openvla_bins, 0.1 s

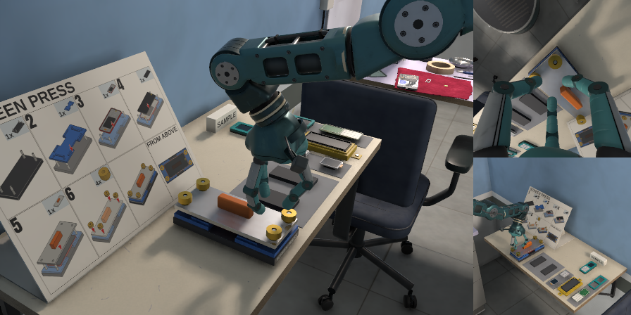R 59 71 803, -4 87 49, -97 -14 18, 39, tips 0 -28 152, 24 14 153, -24 14 152. Base. Camera 1392, 3 -87 -49

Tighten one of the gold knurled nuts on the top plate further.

127 129 125 129 95 109 69 128 128 128 128 128 128 128 128 128 128 128 128
